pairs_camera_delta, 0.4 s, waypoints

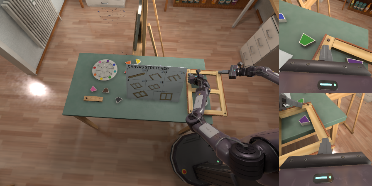R 685 -176 1225, -75 -8 66, 41 -84 36, 0. L 424 -156 1220, -19 -46 87, 97 -24 8, 0. Base. Camera 1089, 0 -40 -92

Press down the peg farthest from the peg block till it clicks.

R: position x=+2 y=+9 z=+16 rotation rx=-0.7 ry=+0.7 rz=-0.3 grip=+1 | L: position x=-4 y=+11 z=+15 rotation rx=-2.3 ry=-0.3 rz=+0.2 grip=+1 | base forward=+0 left=+0 turn_left=+0.0
